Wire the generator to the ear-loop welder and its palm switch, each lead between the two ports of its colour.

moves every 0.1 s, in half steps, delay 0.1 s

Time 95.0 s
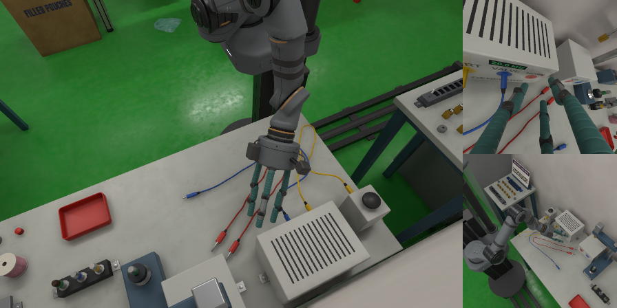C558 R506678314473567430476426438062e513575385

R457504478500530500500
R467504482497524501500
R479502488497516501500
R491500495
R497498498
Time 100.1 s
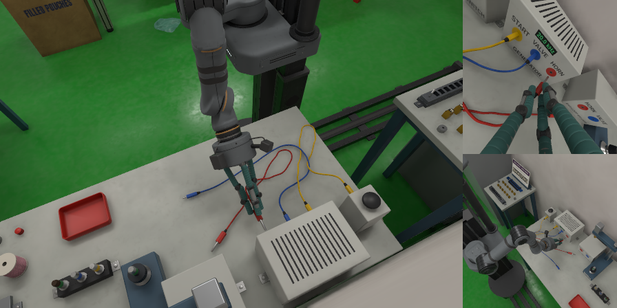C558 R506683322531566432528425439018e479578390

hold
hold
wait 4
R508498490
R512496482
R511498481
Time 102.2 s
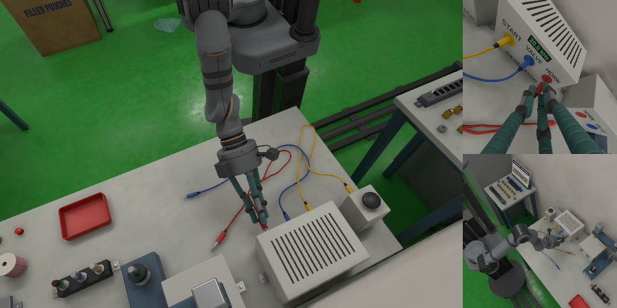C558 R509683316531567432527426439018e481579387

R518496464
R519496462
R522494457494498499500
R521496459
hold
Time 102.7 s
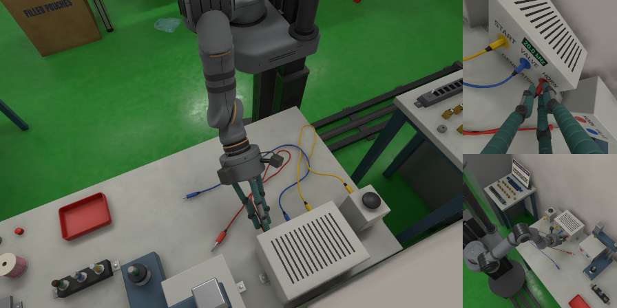C558 R510683312530569434528427437018e483579385

hold
hold
hold
hold
R512494482
R509496489
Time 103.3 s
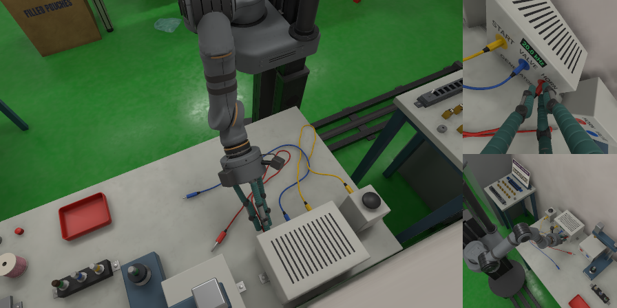C558 R510683312530569434528427437018e483579385

R505496496
R502498501
R503498504
hold
hold
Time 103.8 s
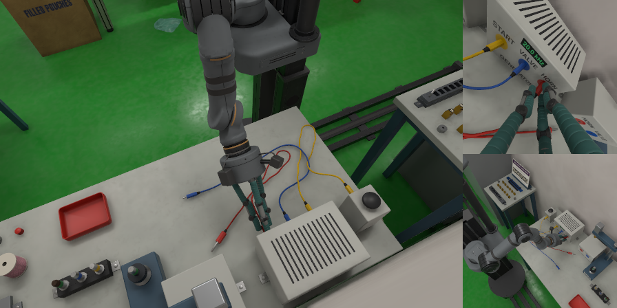C558 R510683312531566432528425440018e482580386

hold
R501498503500498500510
hold
R501498503
hold
hold
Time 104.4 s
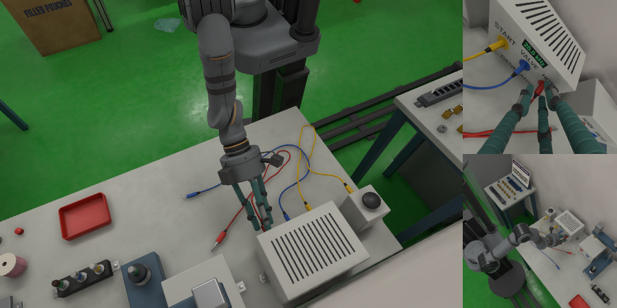C558 R511683312531566432528425440028e482580386

hold
R494482510500504500500
R489464519500508500500
R484462521500514500500
R479474513500520500500
R481488505500528500500
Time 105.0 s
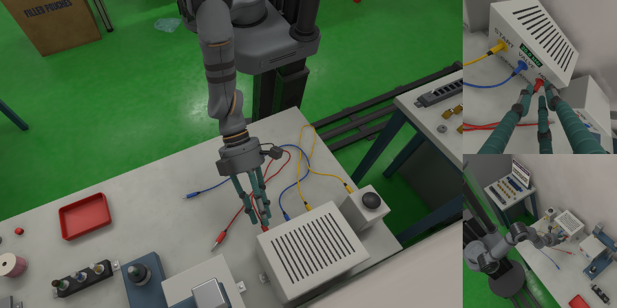C558 R508676316526566430523425438028e483573391

R481496501500534500500e538488498
R483498497500534500500e541492493
R479500497500536500500
R477504496502536501500
R478502495501536503537
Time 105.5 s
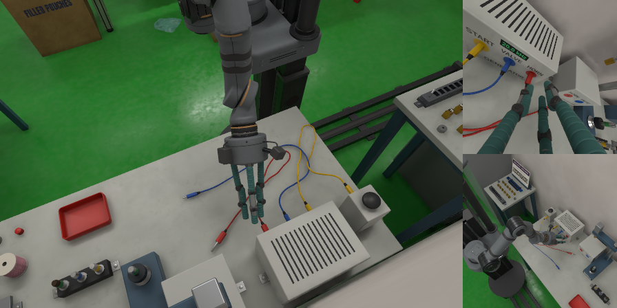C558 R502675316504566425503425434028e492571391

R478502495499536502500
R478502495499536502500
R477502496500536500500
R478502495500536500500
R478502495499536502500
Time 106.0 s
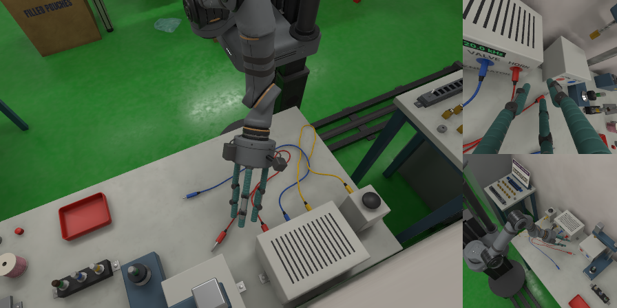C558 R496676314480567428481425436053e502572387

R480502496499536502500
R483502497500530500500
R486502497500524500500
R490500497499516502500
R495500497499510502500
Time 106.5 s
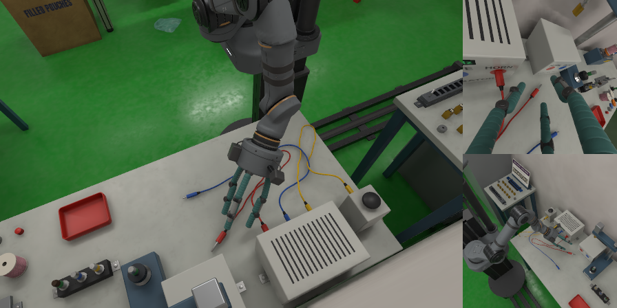C558 R491676313461567436465426443065e509574383

hold
hold
hold
R485522498500502500463
R472548496
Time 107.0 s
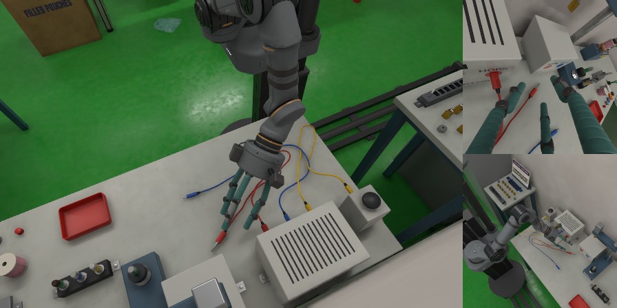C558 R491676313459566437464425445065e509575381

R466564495500502500500
R470566492500502500500
R480562496500502500500
R492552498
R498536499
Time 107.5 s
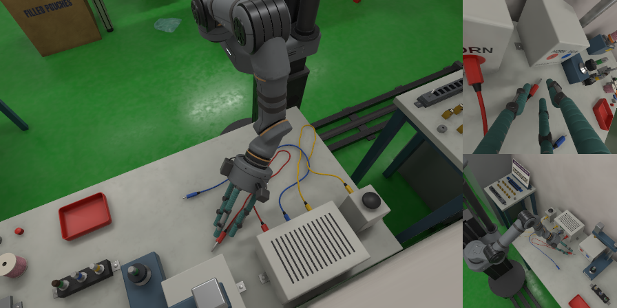C558 R483693312457566439462425445033e507590375

R500522500
R500510500
hold
hold
R502504501501500498472
R503506502
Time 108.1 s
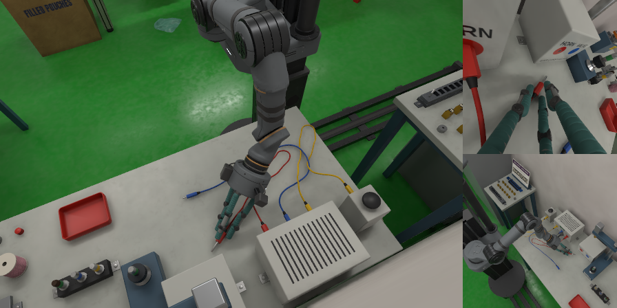C558 R483697312457566438462425446028e507592374

hold
R504504497
hold
hold
R501502498500500500500
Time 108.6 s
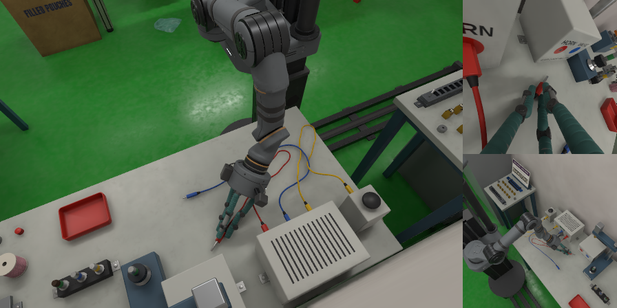C558 R484697312457566439462425445019e507592374

hold
hold
hold
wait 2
R497480501500492500500
R492458502500484500500
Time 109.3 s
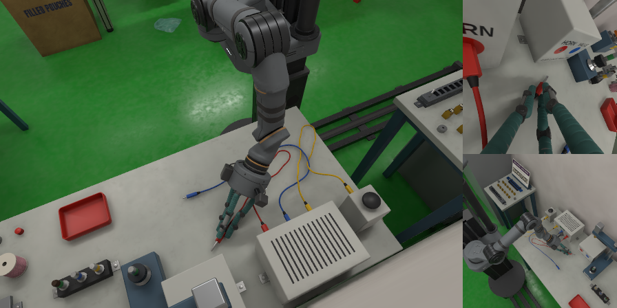C558 R484697312458566438463425445018e507591375

R484454505500474500500
R481466505500466500500
R479476504501462498500
R478478502501462498500
R478480502500462500500
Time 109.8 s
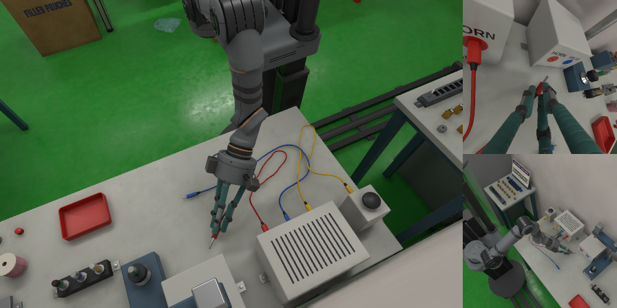C558 R479687313476566429479425437018e489581383

R478484502500462500500
R479486500501462498500
R478488499501460498500
R476490498499460497500
R475492495499460497500
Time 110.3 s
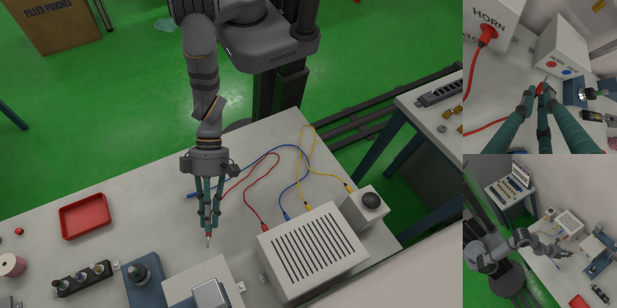C558 R474683313502567425502425434018e469579389

R477494492500462500500
R478496490500462500500
R481500485500464500500
R486504481500470500500
R497506477500482500500
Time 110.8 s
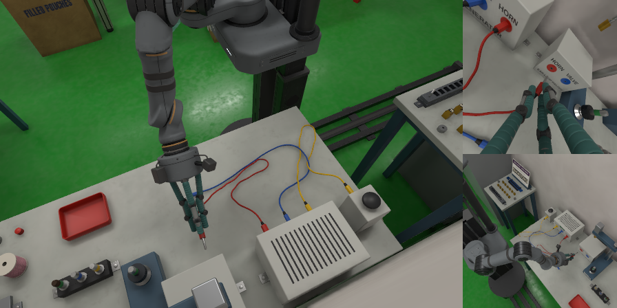C558 R468683310527566430524425438018e453582389

R506504476
R509502484
R504500493
R501500498
hold
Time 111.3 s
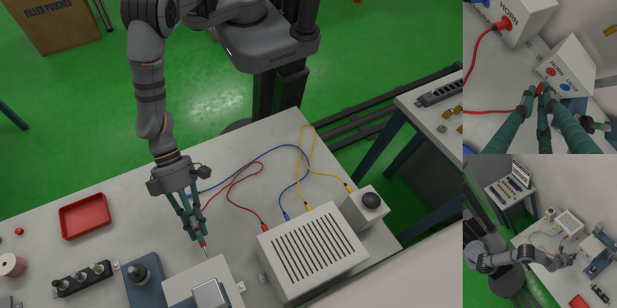C558 R469683306530566432527425439018e453584387

hold
hold
hold
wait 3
R506498490
R509496480
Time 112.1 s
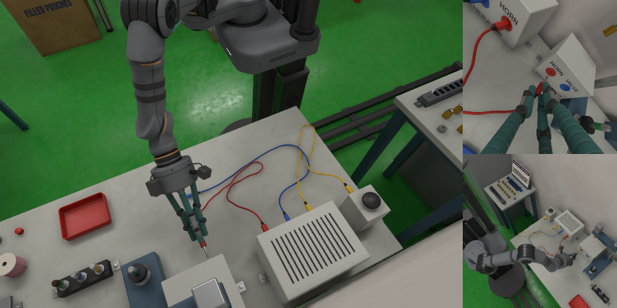C558 R469683306530566432527425439018e453584386

R510498478
R507498483
R506500485500500500500
R505500487
R505500491
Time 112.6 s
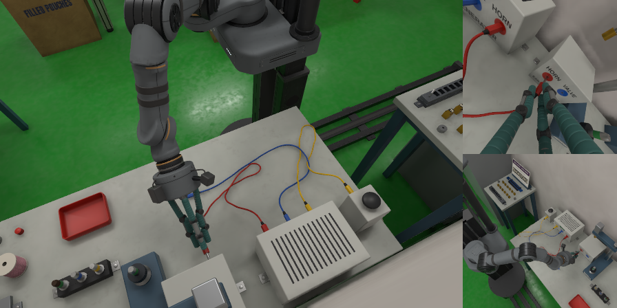C558 R471683301531567432527425439018e455585384

hold
hold
hold
hold
R506498490
R512498479
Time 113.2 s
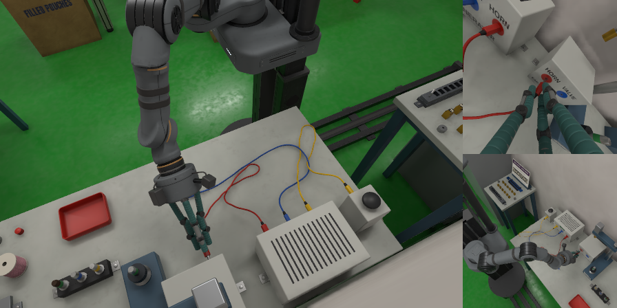C558 R472683300530567432527425439018e456585383

R514498471
R517498466
R518496464
R522496457
R520498461
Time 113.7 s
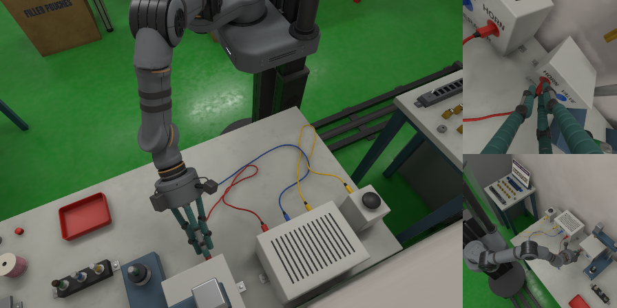C558 R474683296530568433527427438018e458587380

hold
hold
hold
hold
hold
R516496472
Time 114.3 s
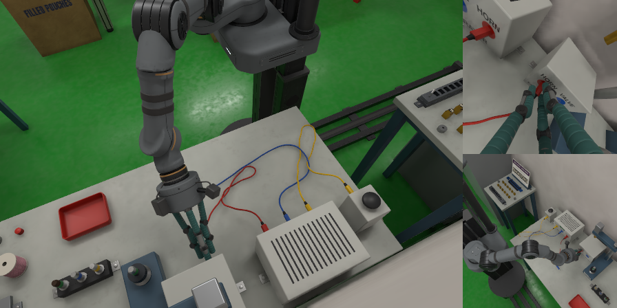C558 R474683295530569433528427437018e459587380

R517494470
R518494469
hold
hold
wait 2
R513496477
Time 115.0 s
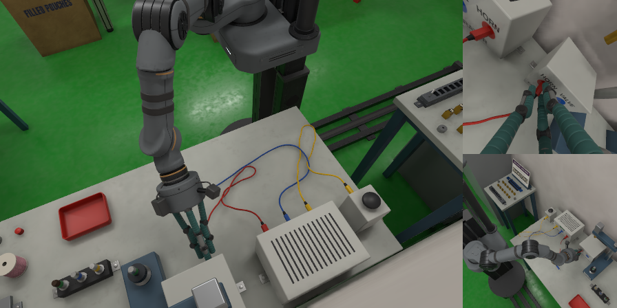C558 R474683295530569434527428437018e459586379

R508496486
R504498493
R500498500
R501498503
hold
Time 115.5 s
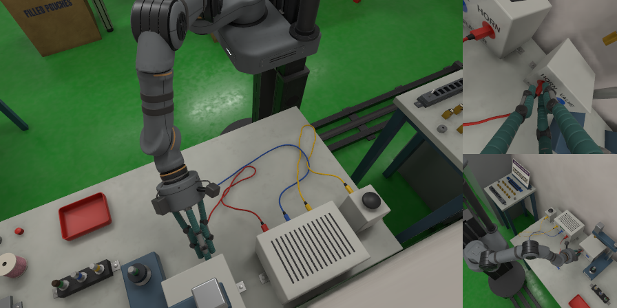C558 R474683295530567432527426439018e458587381

hold
hold
R499498502500498500510
hold
hold
hold
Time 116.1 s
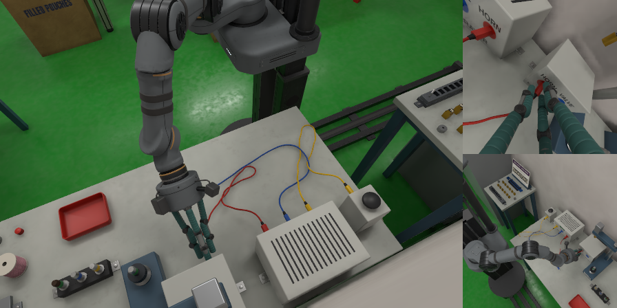C558 R474683295531567432528425439028e458587381

R500500500
hold
hold
R496480511500506500500
R492462523500512500500
R491462532500518500500
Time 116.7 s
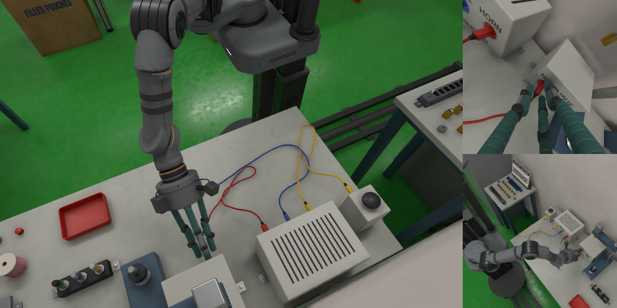C558 R473680296529567431526425439028e458582384

R494474536500524500500
R496488532501530498500
R500498530501534498500
R500502530500536500500
R499504531500538500500
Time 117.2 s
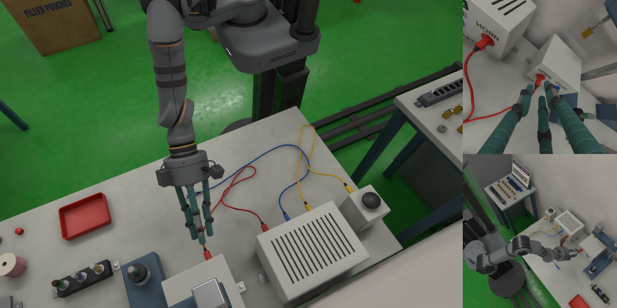C558 R472675305511566426509425434028e466575391

R498504533500538500500
R499506531502538501500
R499504531502538501500
R499504531500538500500
R499504531500540500500
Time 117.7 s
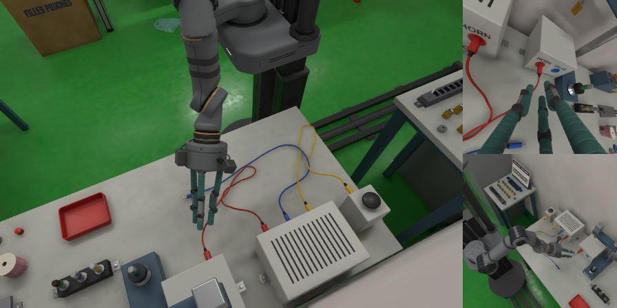C558 R472676314486567427486426435028e479572391

R500504530502540501500
R500504530502538501500
R500502530500538500500
R500502530499540502500
R499504531499540502537
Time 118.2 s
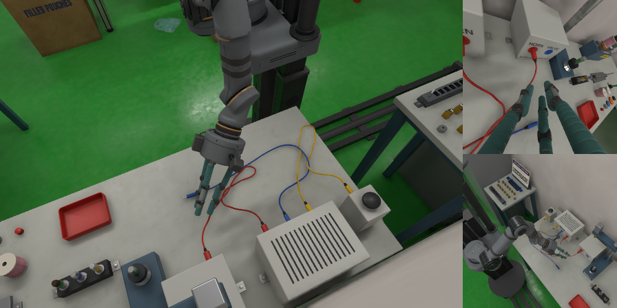C558 R471677323462568437464426443028e494572388

R500504530500538500500
R500502530500538500500
R500502530500538500500
R500504530499538502500
R500504530500538500500
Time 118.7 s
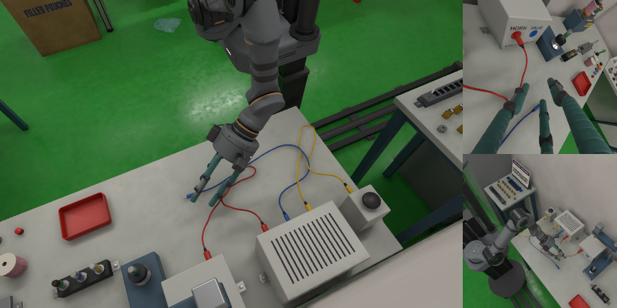C558 R471678332443568454447426458057e505573384

R500504530500538500500
R500504525500532500500
R500504521502524501500
R498500512502516501500
R499500506500508500500
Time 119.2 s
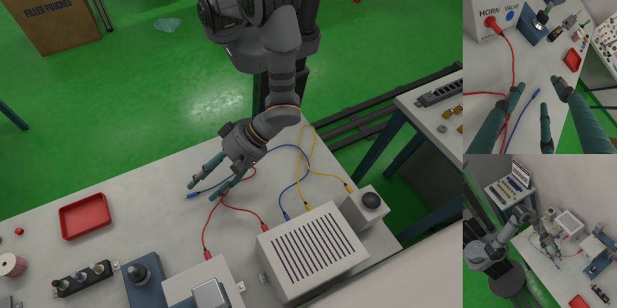C558 R471679338432568472437426474065e511575380

hold
hold
hold
R484520507500502500460
R471542516500504500460
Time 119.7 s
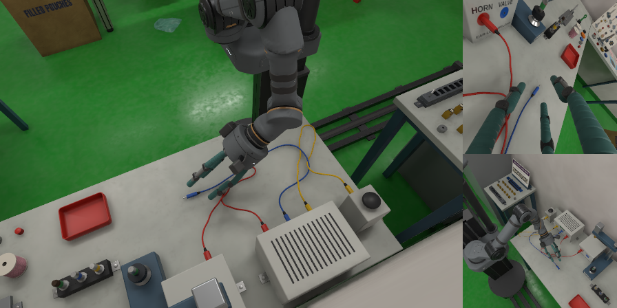C558 R471679339431568473437426476065e511576379

R465556517500502500460
R470558513500502500465
R481554505
R493546501
R498534499
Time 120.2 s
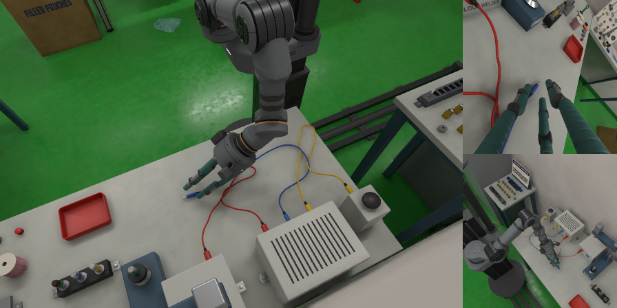C558 R463694342430567476437426477029e508588374

R500522500
R500510500
hold
hold
R502506501501500498476
R503508502
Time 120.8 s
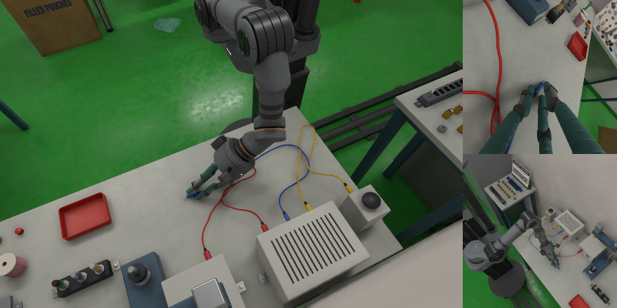C558 R463697342430567475437426477024e509590373

hold
hold
R498504499
hold
R498504499500500500500
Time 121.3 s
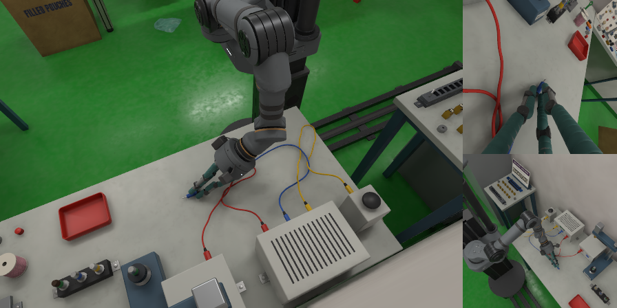C558 R463698342431568475436426477014e509590373

hold
hold
hold
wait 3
R497478501500490500500
R497454498500480500500
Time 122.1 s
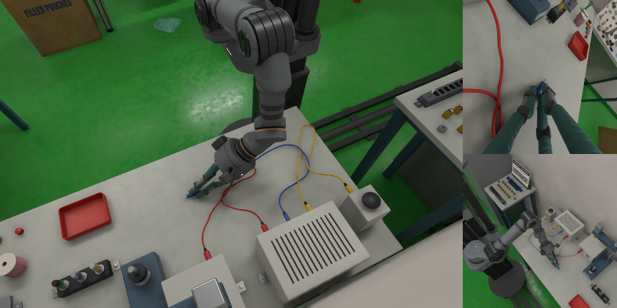C558 R463697342431567475437426477014e509589374

R495444493500472500500
R495448484500468500500
R497452473500464500500
R497454469500462500500
R494460469500462500500
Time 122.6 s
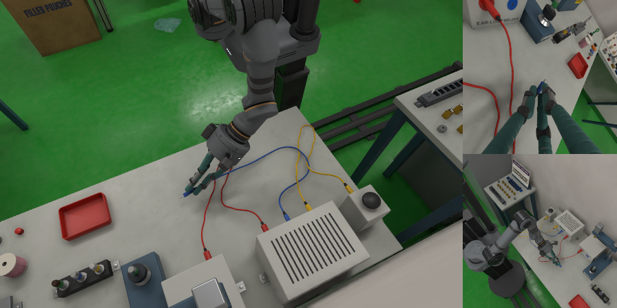C558 R463684338441568456446426459014e499575384

R492470468500462500500
R492480468500460500500
R492488468500460500500
R491494470498462499500
R491498467498462499500
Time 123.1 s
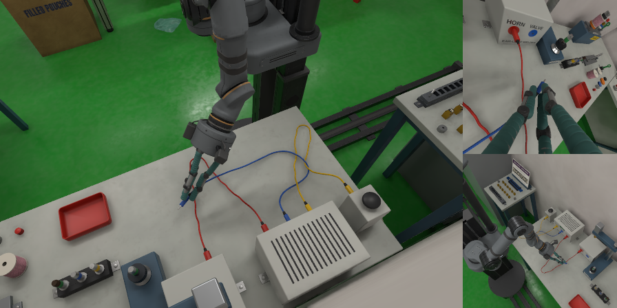C558 R461677329460567438464426443014e484570391

R490500465498460499500
R490500465501460498500
R490500465501460498500
R489500462498460499500
R487502461498462499500
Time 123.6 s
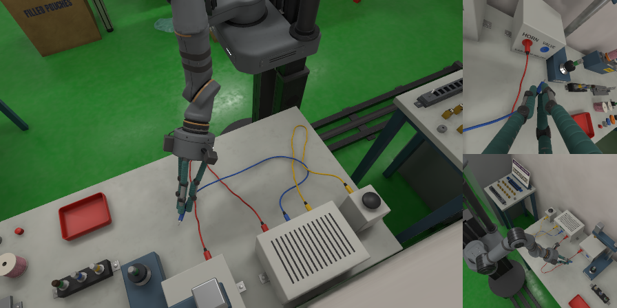C558 R459677320485567427487426434014e467572394

R487502461499462497500
R487502461501460498500
R486504460500460500500
R487512454498462499500
R490518449498464499500
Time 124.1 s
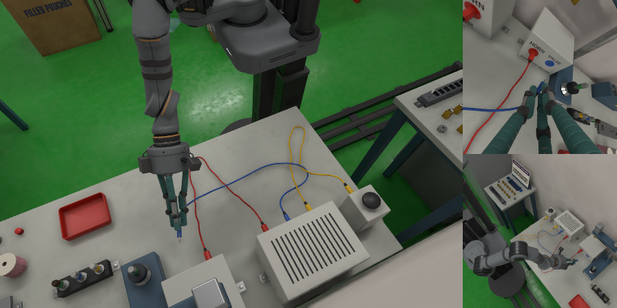C558 R456678309512567427511426434014e451579393

R492522448500468500500
R498522455500474500500
R503516465500484500500
R507510474
R507504483
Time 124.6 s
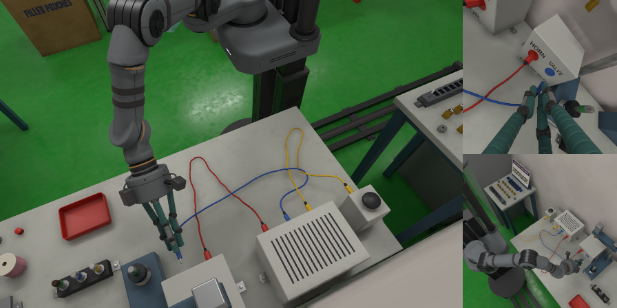C558 R455683298529567432525426438014e446588384

hold
hold
R500500500
hold
hold
hold
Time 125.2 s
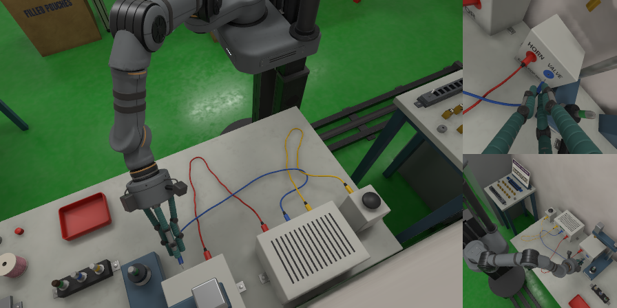C558 R456683296528567431525426438014e447589383

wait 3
R504496489500496500500
R507494479500494500500
R508496477502496501500
R508498482
R506500485
